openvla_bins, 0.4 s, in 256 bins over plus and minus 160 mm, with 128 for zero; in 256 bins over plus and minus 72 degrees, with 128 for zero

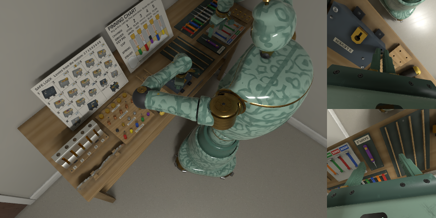R 302 -451 1248, -4 45 89, -75 58 -32, 83. L 83 -129 1211, -4 45 89, -14 88 -45, 8. Base. Camera 1950, 4 -45 -89

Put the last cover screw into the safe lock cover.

128 128 128 128 128 128 192 128 129 130 128 129 127 16 128 128 128
